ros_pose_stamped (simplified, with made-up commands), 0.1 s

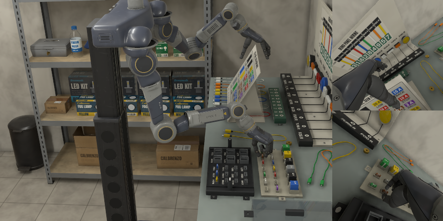R 537 -75 23, 0 0 -100, 100 -6 0, 5, tips 15 32 124, 15 61 125, 7 44 74, -10 41 66, -21 39 60. L 510 302 323, 0 0 -100, -100 0 0, 96, tips 15 12 123, 21 -106 124, 4 -106 125, -13 -107 122, -28 -104 102. Base. Camera 406 -1758 1035, -14 89 -43, 99 13 -5
right_pose: {position: {x: 0.5369, y: -0.0752, z: 0.0229}, orientation: {x: -0.727, y: -0.686, z: 0.002, w: 0.000}}
right_gripper: {position: 0.0052}
right_thumb: {thumb_x: 0.0152, thumb_y: 0.0323, thumb_z: 0.1239}
right_index: {index_x: 0.0154, index_y: 0.0613, index_z: 0.1253}
right_middle: {middle_x: 0.0066, middle_y: 0.0438, middle_z: 0.0743}
right_ring: {ring_x: -0.0100, ring_y: 0.0406, ring_z: 0.0658}
right_little: {little_x: -0.0215, little_y: 0.0391, little_z: 0.0595}
left_pose: {position: {x: 0.5096, y: 0.3021, z: 0.3226}, orientation: {x: 0.707, y: -0.707, z: 0.000, w: 0.001}}
left_gripper: {position: 0.0960}
left_thumb: {thumb_x: 0.0151, thumb_y: 0.0120, thumb_z: 0.1231}
left_index: {index_x: 0.0211, index_y: -0.1057, index_z: 0.1242}
left_middle: {middle_x: 0.0040, middle_y: -0.1062, middle_z: 0.1253}
left_ring: {ring_x: -0.0125, ring_y: -0.1069, ring_z: 0.1215}
left_little: {little_x: -0.0281, little_y: -0.1044, little_z: 0.1022}
base: {forward: 0.0000, left: 0.0000, turn_left: 0.000}

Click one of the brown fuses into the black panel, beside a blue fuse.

right_pose: {position: {x: 0.5370, y: -0.0751, z: 0.0230}, orientation: {x: -0.727, y: -0.686, z: 0.002, w: 0.000}}
right_gripper: {position: 0.0046}
right_thumb: {thumb_x: 0.0152, thumb_y: 0.0338, thumb_z: 0.1239}
right_index: {index_x: 0.0158, index_y: 0.0592, index_z: 0.1253}
right_middle: {middle_x: 0.0066, middle_y: 0.0440, middle_z: 0.0738}
right_ring: {ring_x: -0.0101, ring_y: 0.0407, ring_z: 0.0651}
right_little: {little_x: -0.0209, little_y: 0.0391, little_z: 0.0590}
left_pose: {position: {x: 0.5098, y: 0.3022, z: 0.3225}, orientation: {x: 0.707, y: -0.707, z: 0.000, w: 0.001}}
base: {forward: 0.0001, left: 0.0000, turn_left: 0.000}
